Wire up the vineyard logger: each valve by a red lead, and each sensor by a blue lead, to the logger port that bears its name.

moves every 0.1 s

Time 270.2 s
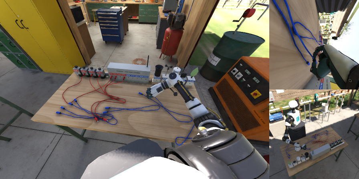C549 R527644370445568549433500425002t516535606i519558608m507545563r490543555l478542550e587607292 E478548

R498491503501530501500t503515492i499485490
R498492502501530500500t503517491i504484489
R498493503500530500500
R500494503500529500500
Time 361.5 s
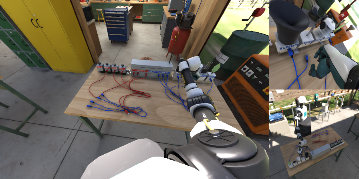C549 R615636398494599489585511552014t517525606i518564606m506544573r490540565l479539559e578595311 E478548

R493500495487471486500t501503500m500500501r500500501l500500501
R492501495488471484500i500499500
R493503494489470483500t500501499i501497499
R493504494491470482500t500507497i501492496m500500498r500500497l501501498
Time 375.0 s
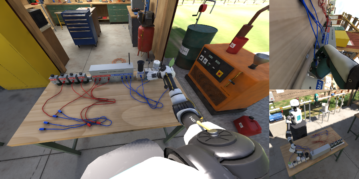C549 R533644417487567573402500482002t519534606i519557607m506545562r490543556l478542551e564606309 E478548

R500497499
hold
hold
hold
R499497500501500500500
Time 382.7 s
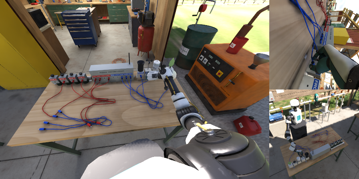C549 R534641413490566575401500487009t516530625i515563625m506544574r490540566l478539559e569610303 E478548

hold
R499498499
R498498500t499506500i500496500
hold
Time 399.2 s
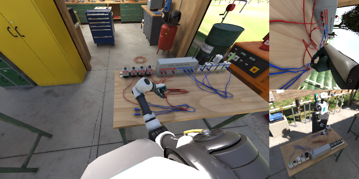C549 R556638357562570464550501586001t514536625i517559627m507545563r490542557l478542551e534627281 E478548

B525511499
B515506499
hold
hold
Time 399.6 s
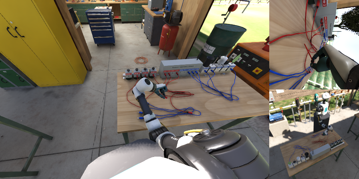C549 R557638357562570464550500586001t514536625i517559627m507545563r490542557l478542551e535627280 E478548

hold
hold
hold
hold
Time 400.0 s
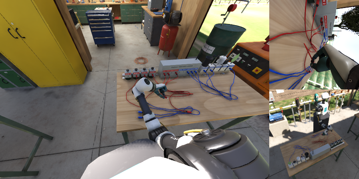C549 R555638358562570464550500586001t514536625i517559627m507545563r490542557l478542551e533627282 E478548

hold
hold
hold
R499495510500495500500
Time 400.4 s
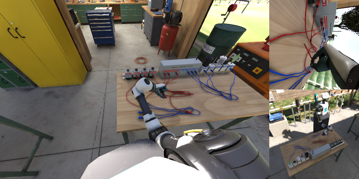C549 R556638358562570464550500586001t514536625i517559627m507545563r490542557l478542551e534627282 E478548

R497492523500489500500
R491490535500482499500
R485491539500475499500
R476493538500470499500
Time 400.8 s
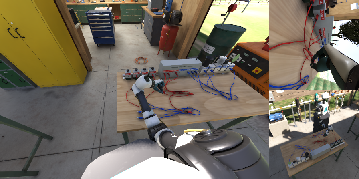C549 R553635370569569477531501595001t514536625i517559627m507545563r490542557l478542551e532625286 E478548

R471494533500467499500
R467496528501466499500
R465497524501465499500
R464499520501465499500
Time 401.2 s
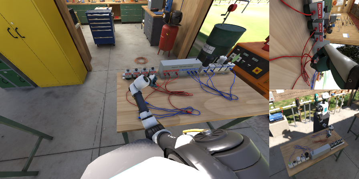C549 R542634383573568508488501599001t513536625i517559627m507545563r490542557l478542551e529626284 E478548

R463500517501465499500
R462501514501466499500
R462502512501467499500
R462502511501467499500
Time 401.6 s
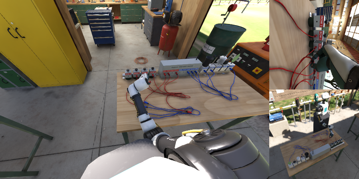C549 R527635390564566539447501585001t513536625i517559627m507545563r490542557l478542551e527627280 E478548

R462502510502467500500
R462502509502467500500
R463503508501467500500
R463503508501467500500
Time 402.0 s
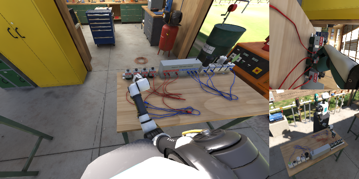C549 R512636395542565563416500555001t513536625i517559627m507545563r490542557l478542551e528627280 E478548

R464503508501468500500t506519493r500501499l500500499
R465504509501468500500
R465505510501469500500
R468505512501470500500
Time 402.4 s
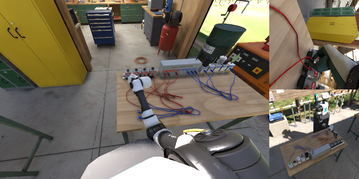C549 R497638399513564576401501516001t513536625i517559627m507545563r490543556l478542551e531625286 E478548

R472505514501474501500
R479504517500482501500
R485503517500491500500
R492501511
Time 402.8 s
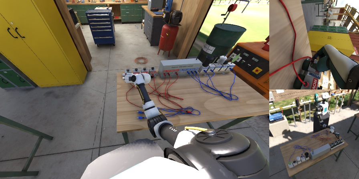C549 R488640406493563577400500491001t513536625i517559627m507545563r490543556l478542551e532620296 E478548

R496500503500499500500
hold
hold
hold
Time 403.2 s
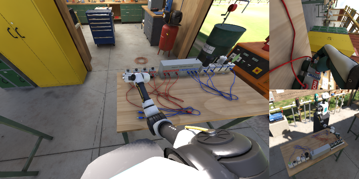C549 R487641407493563577400500491001t513536625i517559627m507545563r490543556l478542551e531619297 E478548

R499499502
R499499504
R499498505
R499498504
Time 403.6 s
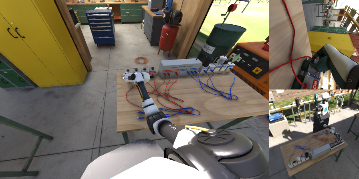C549 R487641408493563577400500491001t513536625i517559627m507545563r490543556l478542551e531618299 E478548

R499498504
R499498503
hold
hold
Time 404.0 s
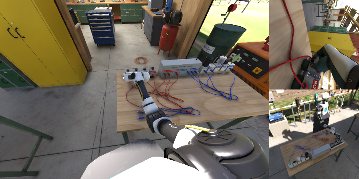C549 R487641410493563577400500491001t514536625i517559627m507545563r490543556l478542551e531617300 E478548

Rt505522491i503477490
Rt506529487i504470485
Rt506530486i506469485
R500497500
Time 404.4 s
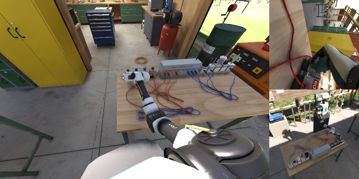C549 R487641410493563577400500490000t514536625i516558626m507545563r490543556l478542551e531617300 E478548

R500497502
R500497504
R500497506
R500497506
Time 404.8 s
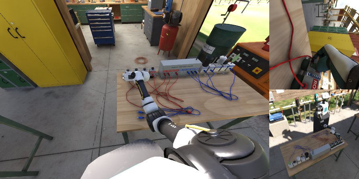C549 R487641411493563577400500490000t515537624i517558626m507545563r490543556l478542551e530616301 E478548

hold
R500498504501500500500
hold
hold
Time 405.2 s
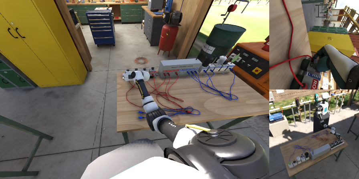C549 R487641411492563577401500490000t515537624i517558626m507545563r490543556l478542551e530616302 E478548

R500498507t504530487
R500498509
hold
hold
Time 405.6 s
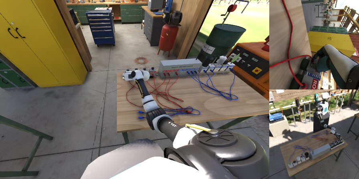C549 R487641413492563577401500490000t515537624i517558626m507545563r490543556l478542551e530615303 E478548

hold
R500498507t503528488i504471486
R500498508t503525490i504473488
R500498508t502524491i503475489
Rt502522492i503476490
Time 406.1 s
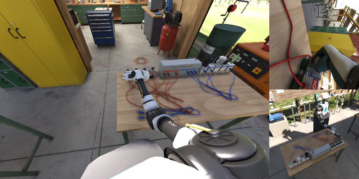C549 R487641413492564577401500490000t515536625i517558627m507545563r490543556l478542551e530615304 E478548

R500498502t502521492i503477490
R500498497i502478491
R500498496t502520493
R500498497t502515495i502483494
